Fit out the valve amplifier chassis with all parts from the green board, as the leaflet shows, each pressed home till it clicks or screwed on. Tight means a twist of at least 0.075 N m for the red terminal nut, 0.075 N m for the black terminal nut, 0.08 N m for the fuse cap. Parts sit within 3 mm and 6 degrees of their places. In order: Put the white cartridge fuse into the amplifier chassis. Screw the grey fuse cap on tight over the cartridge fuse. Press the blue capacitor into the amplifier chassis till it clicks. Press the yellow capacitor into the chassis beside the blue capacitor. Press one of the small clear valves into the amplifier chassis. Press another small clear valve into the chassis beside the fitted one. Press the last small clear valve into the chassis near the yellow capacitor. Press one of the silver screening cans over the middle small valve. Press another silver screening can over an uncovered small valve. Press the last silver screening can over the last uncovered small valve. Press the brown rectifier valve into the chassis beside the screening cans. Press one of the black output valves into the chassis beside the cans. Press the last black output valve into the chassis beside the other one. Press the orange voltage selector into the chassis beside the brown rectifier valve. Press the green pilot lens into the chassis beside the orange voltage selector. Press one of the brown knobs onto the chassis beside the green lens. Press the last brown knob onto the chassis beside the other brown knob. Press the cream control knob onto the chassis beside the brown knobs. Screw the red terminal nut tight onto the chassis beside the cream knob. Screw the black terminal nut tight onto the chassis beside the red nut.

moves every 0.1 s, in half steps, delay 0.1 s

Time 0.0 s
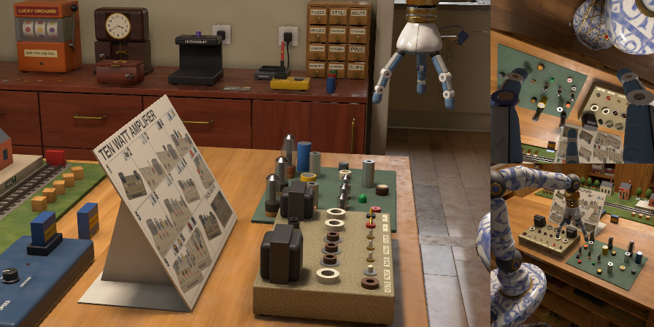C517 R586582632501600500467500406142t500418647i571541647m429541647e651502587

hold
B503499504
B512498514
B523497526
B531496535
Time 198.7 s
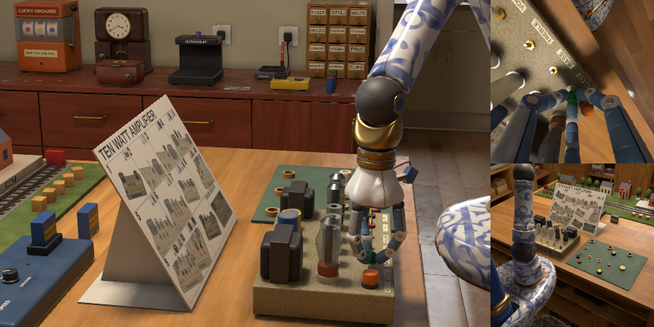C517 R550627535500600500521500402011t500485646i512507646m489506646e595512579

R500510500
R500510500t501515492i485487489
R500510500
R500510500
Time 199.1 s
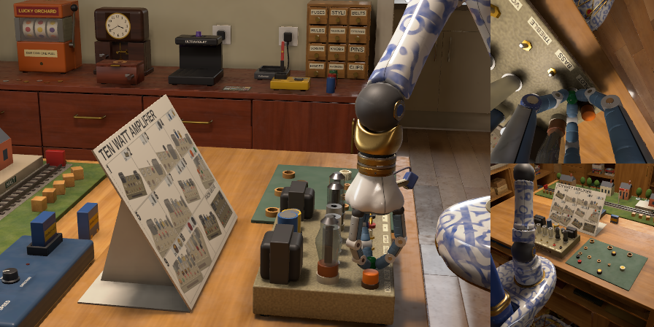C517 R550629535500600500521500402011t500485646i513507646m490506646e593513578

R500510500
R500512500
R500512502t501516492i484487489m514489491
R500516502t501518490i482486487m516488489
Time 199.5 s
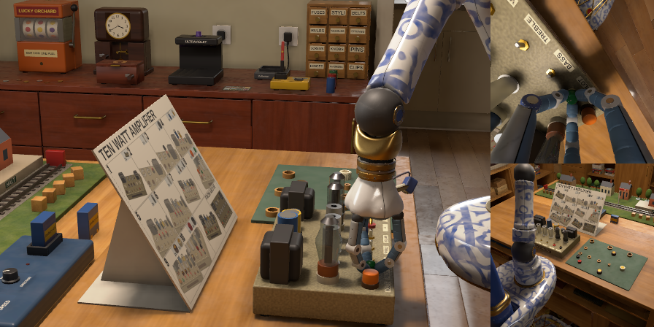C517 R550631535500600500521500402011t500485646i512507645m490506646e592513578

R500520500t501520489i480485485m518487487
R500520502t500519489i477487484m522487484
R498500500
hold
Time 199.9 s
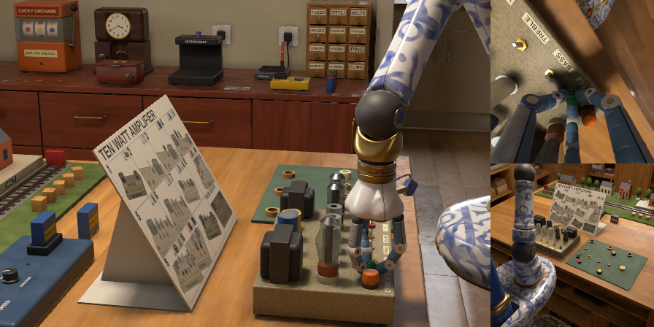C517 R550632535500600500521500402010t500486646i511507645m490506645e592514578

R500502500
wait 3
R500500502t500512495i486491492m514491492
R500498502t500502499i497498499m503498499
Rt500501500i499500500m501500500
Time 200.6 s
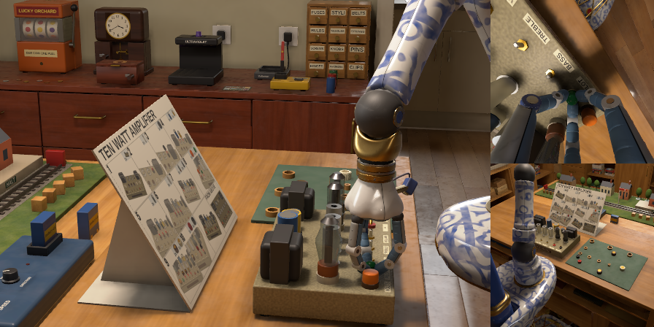C517 R550631535500600500521500402011t500485646i512508645m490507645e592513578

Rt500501499
Ri498499499m502499499
hold
Rt500499500i500500499m500500499
Rt500497500i502501499m498501499
R500498500t500496500i502501499
R500496500t500498499i502501499m498500498
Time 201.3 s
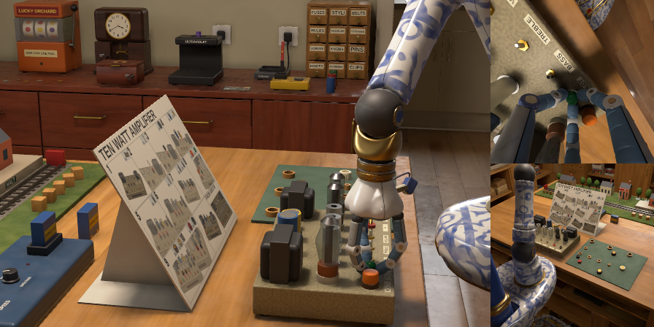C517 R550631535500600500521500402017t500482646i514509645m487509645e592513578

R500492502i501500500m499500500
R502474510t500501500
R506458525t500497501i503502501m495503501
R511460557500502500500t500493501i507503501m492504501
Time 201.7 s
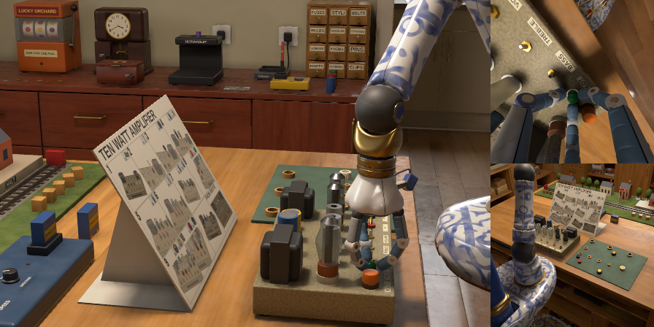C517 R550627536500600500521500402020t500481646i515510645m486509645e596511580

R515472583500506500500t500493501i507503501m492504501
R520486596500506500500t500495500i505502501
R521496600501506498500t500498500
R521502602501506498500
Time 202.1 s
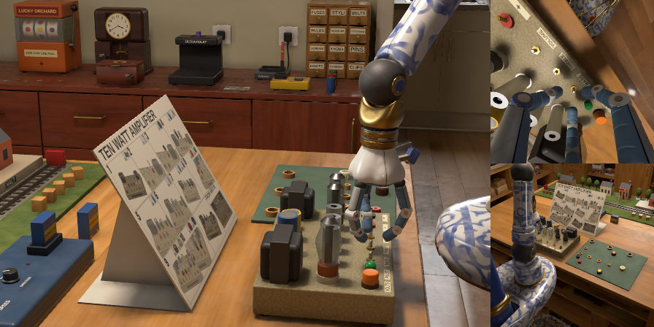C517 R554622554499600499517499401036t500474646i522513646m478513646e608505587

R520502602502506500500i501501500
R520502604502506500500
R521502602502506500500m499500500
R521502602502506500500
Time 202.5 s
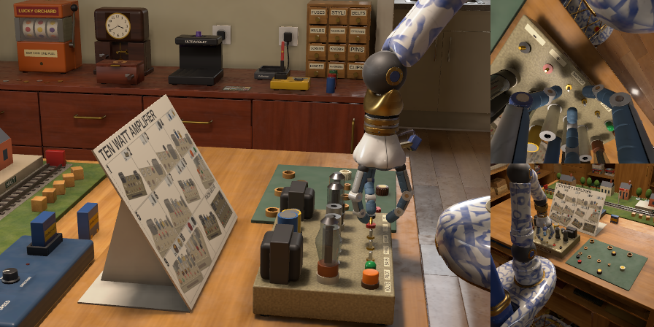C517 R558623576500600499513499401037t500473646i523514646m477513646e617503590

R521502602502506500500
R520502604502506500500
R520500602502506500500
R519502600502506500500
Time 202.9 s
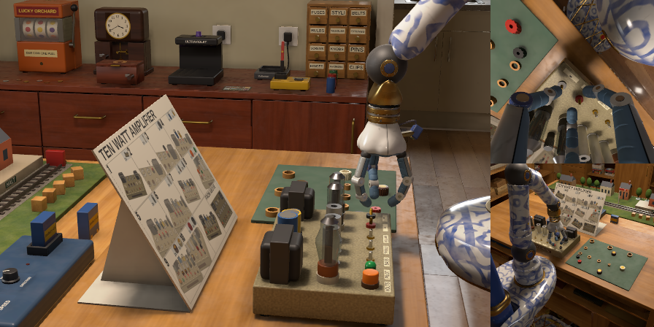C517 R563623598499600499508499400038t500473646i523514646m477513646e621503593

R520502602504506499500
R520502604504506499500
R522502604501508498500
R520502604502508500500
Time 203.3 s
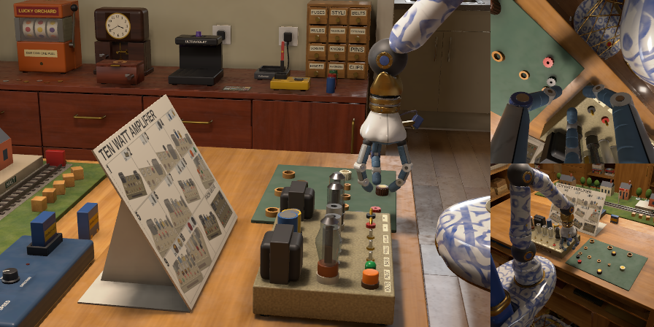C517 R568623620500600499503499400038t500473646i523514646m477513646e620503597

R520502602502506500500
R520500602504506499500
R520502604504506499500
R520506602502506500500
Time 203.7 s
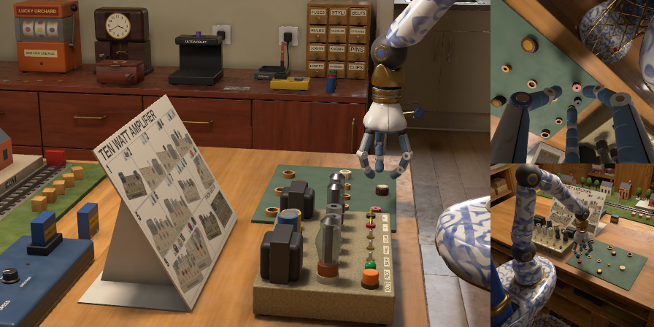C517 R573624642500600499498499400038t500473646i523514646m477513646e617505605

R519512600502506500500
R516528587
R511544567502504500500
R505542540
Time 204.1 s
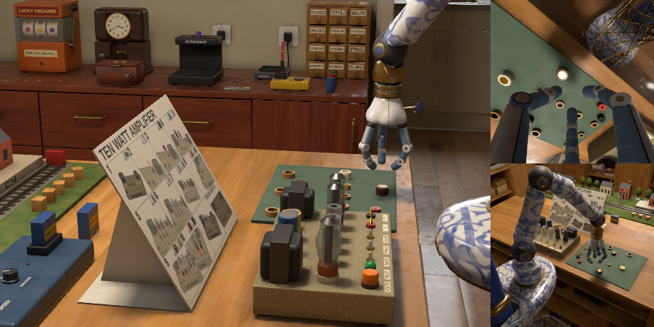C517 R577627660500600499495499400038t500473646i523514646m477513646e613508614

R502532516
R500518502
R500508500
hold
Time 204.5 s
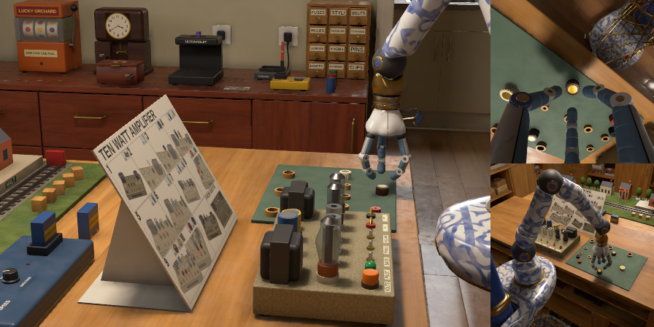C517 R578634665500600499494499400038t500473646i523514646m477513646e609511621

hold
hold
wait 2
R500522498
R501540496
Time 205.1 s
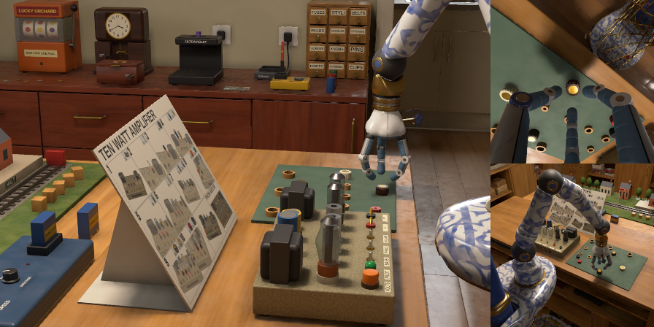C517 R578635665500600500494500400038t500473646i523514646m477513646e609511620

R500540498
R500530498t500502500i498499500m502499500
R500518500t500505500i496498500m504498500
R500508500
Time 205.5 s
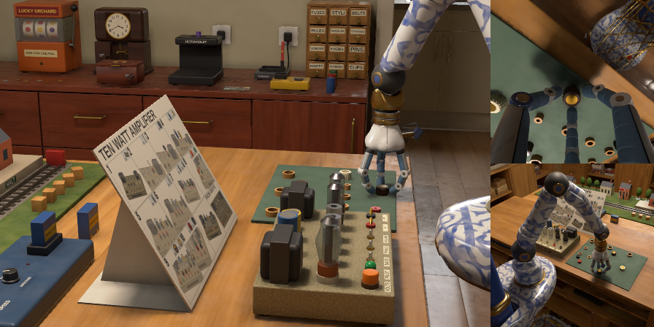C517 R578643665500600500494500400034t500476646i522513646m478512646e606515625

Rt500505500i496497500m504498500
Rt500505500i496497500m504498500
Rt500505500i496497500m504498500
Rt500501500i498499500m504498500
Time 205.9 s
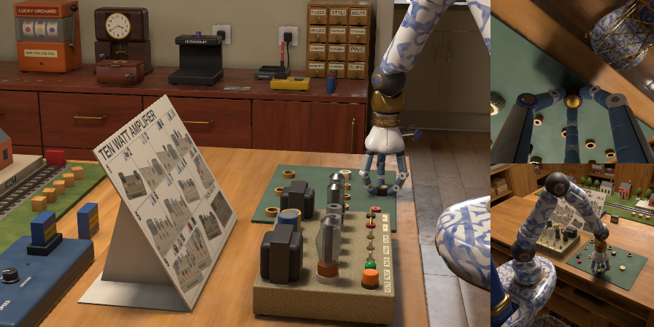C517 R578643665500600500494500400024t500481647i518511647m482510647e606515625

Rt500504498i495497498m505497498
Rt500513494i484490491m515491492
Rt500521489i475485483m524486484
Rt500517492i479488488m520489488
R500494500t500516492i480488488
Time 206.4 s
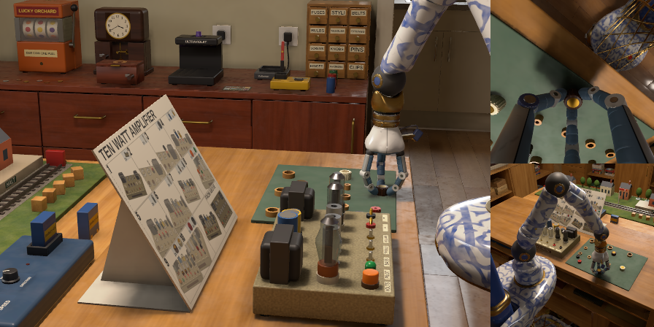C517 R578643665500600500494500400020t500483646i516510646m484508646e606515625

R500472498m519491489
R498448492
R493432471500498500500
R488430447t500518491i478485486m522490487
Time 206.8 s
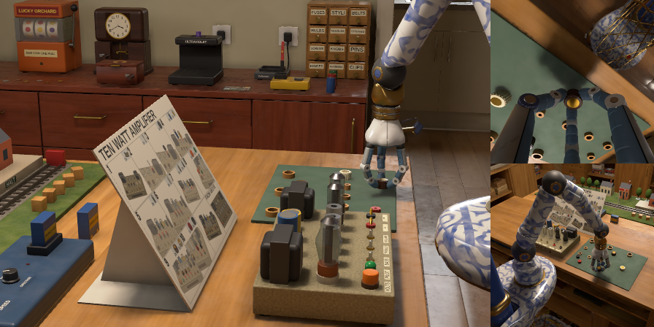C517 R577636663500600500494500400020t500483646i516510646m484508646e610510618

R484446422500496500500t500520489i476484483m525488484
R480470406500494498500t500522488i473483481m527487482
R479486400498494499500
R477492399498494500500
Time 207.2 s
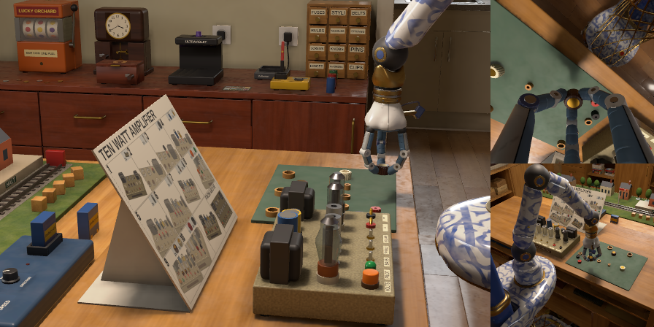C517 R573626646500600501497501400020t500483646i516510646m484508645e616505605

R479494398498494500500i473482481
R478494396
R479494398498496499500
R476494397498494500500
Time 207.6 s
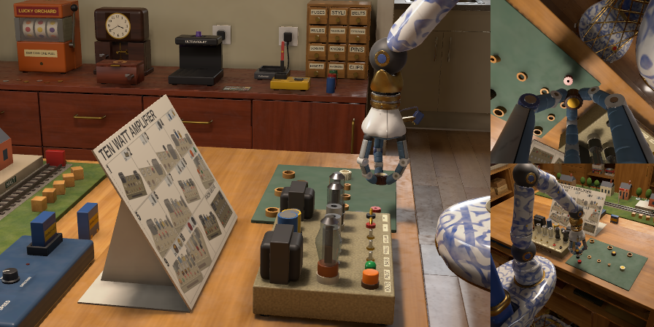C517 R568624624500600501501501400020t500483646i517510646m485508645e620503597

R478496396498494500500
R478494396498494500500
R476494397496494501500
R476494395496494501500
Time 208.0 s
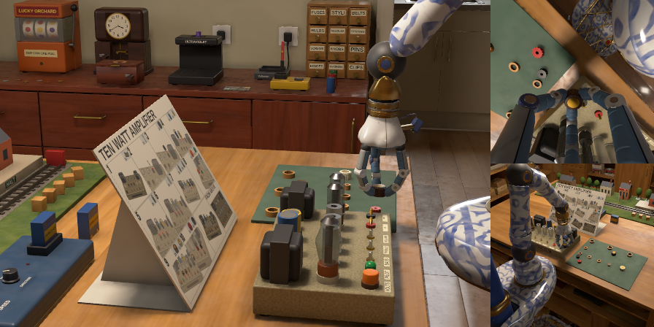C517 R564623602500600501505501400020t500483646i517510646m485508645e621503592

R476494397498494499500
R478494396
R478494394498496500500
R478494394496494501500
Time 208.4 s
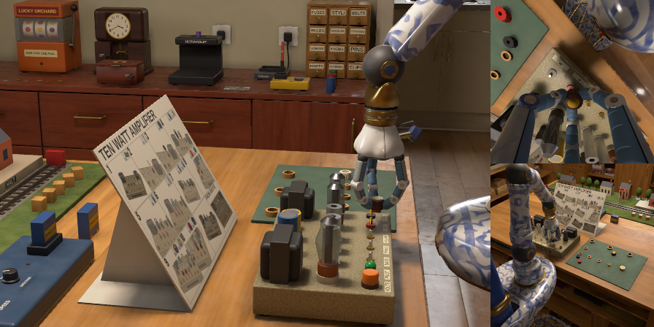C517 R559622580500600501508501400020t500483646i517510646m485508645e616503590

R476494397496494501500
R477498399498494500500
R477504403498494500500m527488483
R481510418498496500500
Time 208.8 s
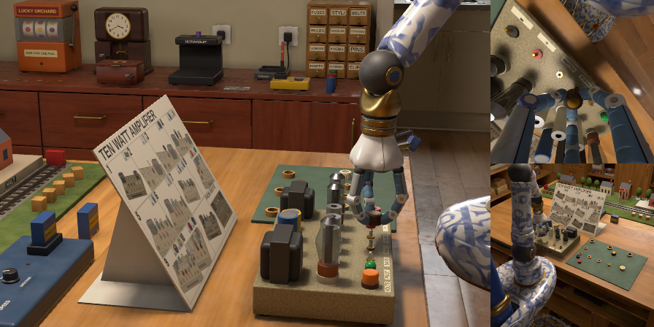C517 R554621558500600501513501401020t500483646i517510646m485508645e607506586

R489516445
R496520472
R498514490t500519490i476484484m524490486
R498506499t500515493i481486488m519493490
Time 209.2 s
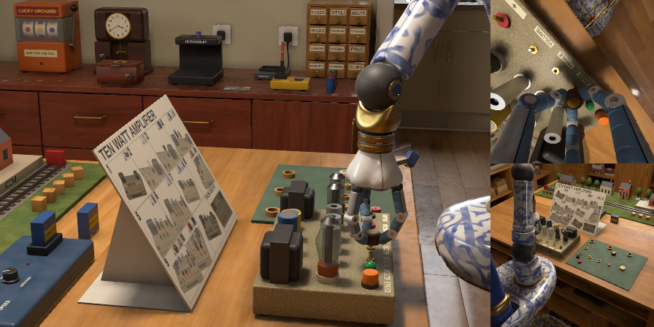C517 R551624548500600501514501401020t500483646i517510646m485509645e601508584

Ri480486488
R500500500
Rm518492490
hold
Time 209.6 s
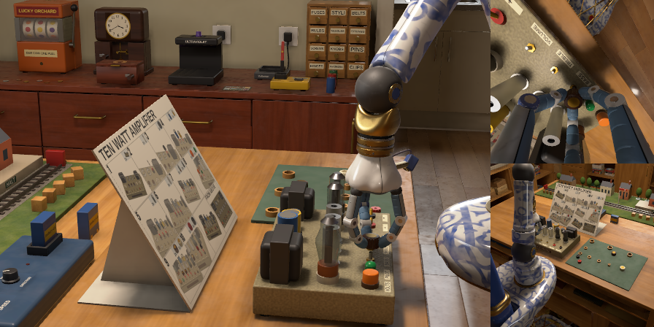C517 R551625547500600500514500401020t500483646i518509646m485510645e601508584

hold
R500502500
R502506501
R502510501i478487487m518491490
R502510500
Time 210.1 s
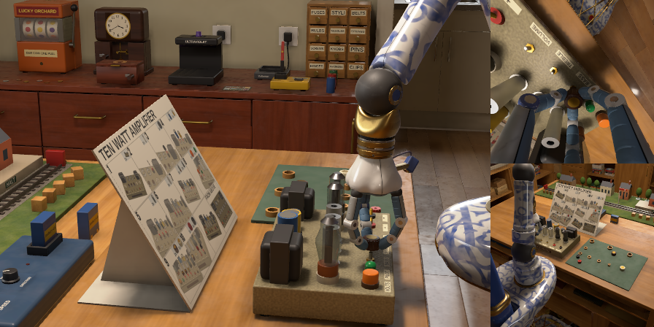C517 R551626547500600500514500401020t500483646i518509646m485510645e600509584

R500510500
R500510500
R500510500
R500512500t501516491i477487486m519491489
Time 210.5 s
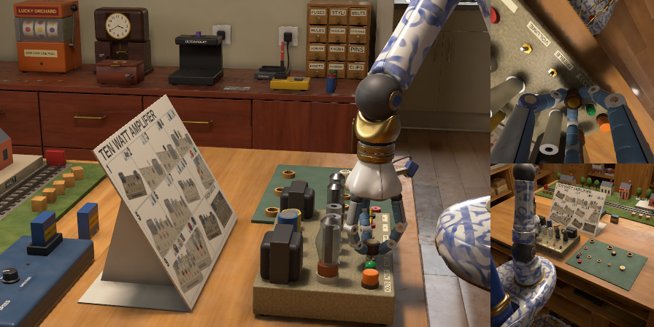C517 R551628548500600500514500401020t500483646i517510646m485509645e599509583

R500516500t501519490i474485483m522489487
R500512500t501515492i478487487m518491490
R500510500t501515492
R500510500t501515492
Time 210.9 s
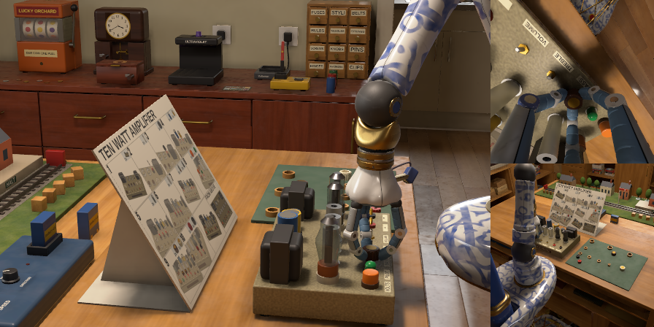C517 R551630548500600500514500401020t500483646i517510646m485509645e597510583

R500514500t501517491i476486485m521490488
R500518500t501519490i474484483m523489486
R500520500t501521488i471483480m525487484
R500500500i472484481m525485482
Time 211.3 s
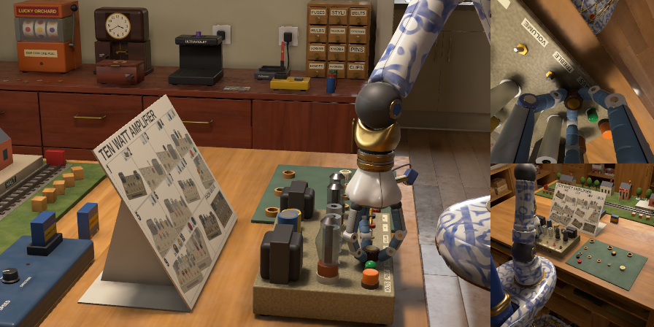C517 R551631548500600500514500401019t500483645i517509645m485509645e596510583

Ri472484482m525485483
hold
hold
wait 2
R500500498t500515492i480488488m519490489
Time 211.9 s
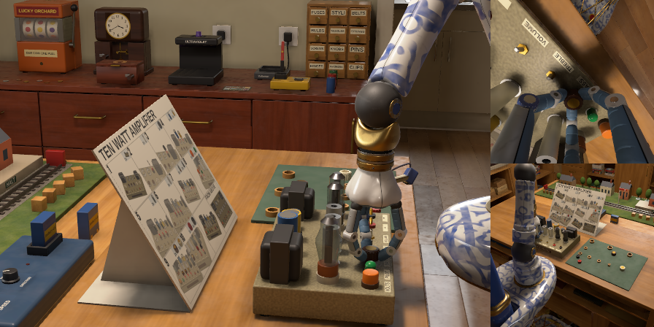C517 R551631547500600500515500401020t500483645i517510646m485508645e597510583

Rt500505498i494496497m506497497
R500500500t500499500i500501500m500501500
Rt500501500i499500500m500501500
R500500500i499500500m501500500
hold
Rt500499499i501501499m499500499
R500500500t500496499i503502499m497502499
R500498500m497502499
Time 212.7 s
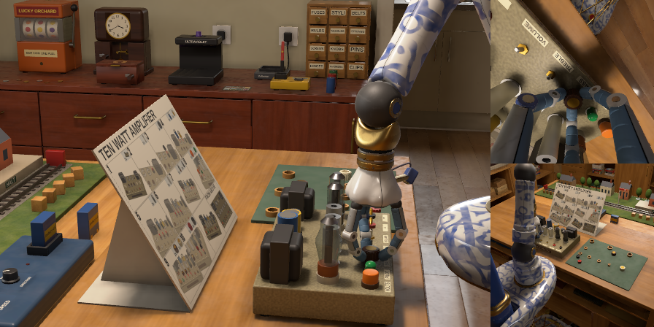C517 R551631547500600500514500401026t500480645i519511646m482510645e597510583

R500496500i502501500
R500492500t500498501i501500501m498501501
R500468500t500498501m498501501
R500440502t500498501i500500501
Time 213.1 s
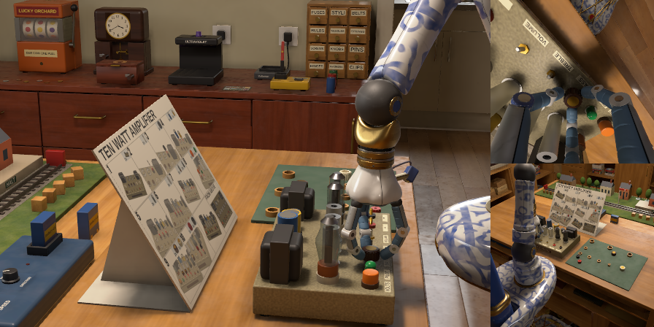C517 R551627547500600500514500401032t500476646i522512646m479511645e599509583

R503418512m499501501
R506412525t500497500i502501500m498502501
R513432557
R520464586500502498500
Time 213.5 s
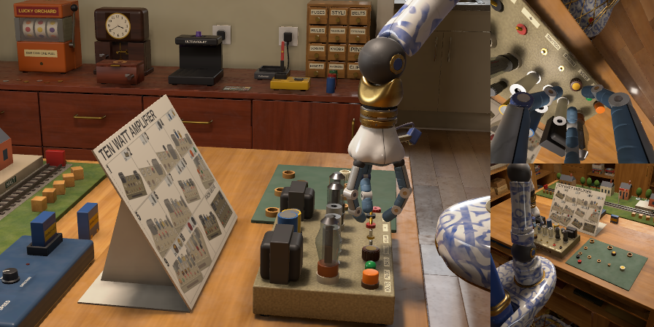C517 R553611554499600500514500401036t500473646i523513646m478513646e614504586

R521494602500504498500
R521514608502504500500
R521522608502504500500
R521522608502504500500
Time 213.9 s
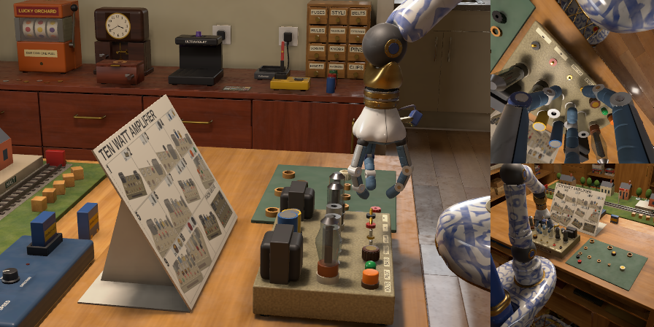C517 R558612576499600499512499401038t500473646i523513646m477513646e624502588

R519522607502504500500
R514524606502504500500
R507524609502506500500
R499524609
